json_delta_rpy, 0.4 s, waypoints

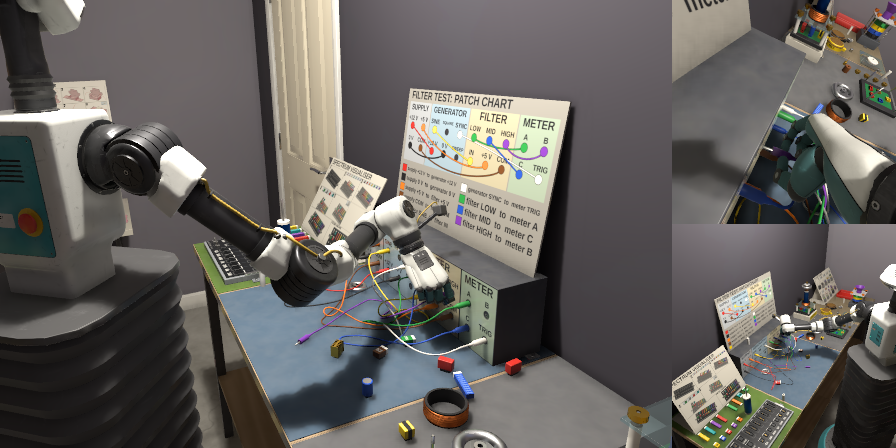R 363 -642 94, 31 -12 -94, -76 -62 -18, 0, tips 18 35 106, 21 56 108, 7 45 63, -10 43 56, -22 42 50. Base. Camera -703 -717 637, 91 27 -32, 27 -96 -3

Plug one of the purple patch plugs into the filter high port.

{"arm": {"position": {"x": 1.0, "y": -0.4, "z": -0.1}, "rotation": {"roll": 0.5, "pitch": 0.2, "yaw": 0.3}, "thumb": {"thumb_x": 2.8, "thumb_y": 17.0, "thumb_z": -10.0}, "index": {"index_x": 1.4, "index_y": -16.6, "index_z": -11.1}, "middle": {"middle_x": 0.0, "middle_y": -0.1, "middle_z": 0.2}, "ring": {"ring_x": -0.5, "ring_y": 0.7, "ring_z": -0.3}, "little": {"little_x": 0.4, "little_y": 0.3, "little_z": -0.2}}, "base": {"forward": 0.0, "left": -0.1, "turn_left": 0.0}}
